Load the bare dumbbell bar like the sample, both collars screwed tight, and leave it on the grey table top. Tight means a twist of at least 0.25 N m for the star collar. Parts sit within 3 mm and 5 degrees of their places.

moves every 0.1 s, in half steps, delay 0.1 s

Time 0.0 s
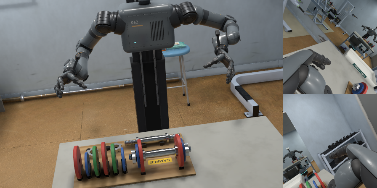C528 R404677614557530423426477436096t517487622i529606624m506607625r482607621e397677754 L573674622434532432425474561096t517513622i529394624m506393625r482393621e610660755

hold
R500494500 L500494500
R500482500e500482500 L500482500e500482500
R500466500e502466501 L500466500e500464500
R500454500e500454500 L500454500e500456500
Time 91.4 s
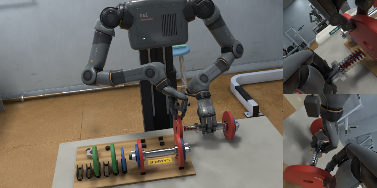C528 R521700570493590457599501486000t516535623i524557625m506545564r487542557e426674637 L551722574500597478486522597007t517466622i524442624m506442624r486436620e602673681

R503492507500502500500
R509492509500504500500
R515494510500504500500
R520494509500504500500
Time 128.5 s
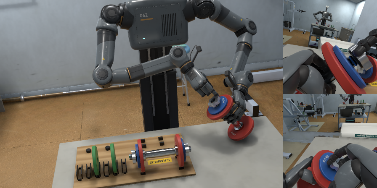C528 R561683588563578505502505400048t517501624i527586625m506543575r487540566e442666616 L571706576426560469470512595004t516464621i524443624m506444623r486437620e621651695

hold
R498502496i501506499
hold
R498502496i500502499
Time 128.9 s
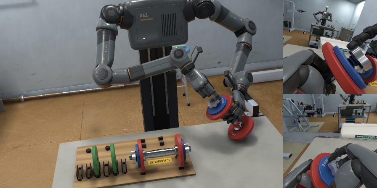C528 R561683586563578505502505400052t517501624i528595625m506543575r487540566e442666615 L571706576426560469470512595004t515464621i524443624m506444623r486437620e621651695

R494504484i500500499
R491506471500504500500i500499500
R485512470e487492494
R478518475i500499501
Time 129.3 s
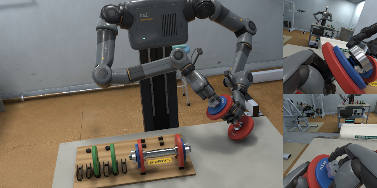C528 R561684582563578505501505400052t517501624i528595624m506543575r487540566e442665615 L571706576426560469470512595004t515464621i524443624m506444623r486437620e621651695

R473522483i500498501
R473524493i500497501
R472524505i500496500
R474522513i500496500
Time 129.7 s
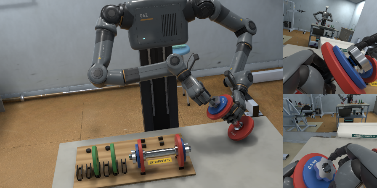C528 R555689579563578504500505400052t517501624i528595625m506543575r487540566e437665615 L571706576426560469470512595004t515464621i524443624m506444623r486437620e621651696

R477516523i499495500
R483512527
R490508532i500499500
R496502534i500501500e494504508
